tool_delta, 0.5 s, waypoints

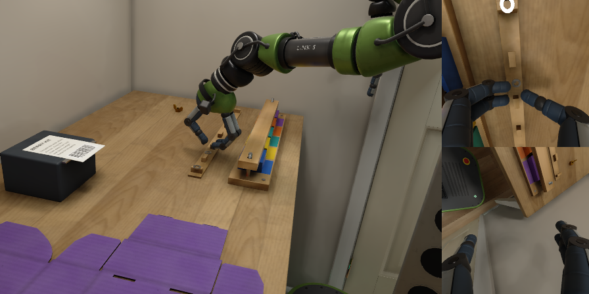R 382 212 1090, -33 91 24, -74 -41 54, 126, tips 0 -75 146, 12 74 147, -12 74 147. L 8 352 833, -4 100 2, -92 -4 39, 15, tips 0 17 129, 12 -15 131, -12 -15 131. Base. Camera 373, 4 39 92, 100 -9 0

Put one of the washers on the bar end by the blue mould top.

R500501501i500500500m500500500 L500498514500500499501t500500499i500500500m500499499 B500500500
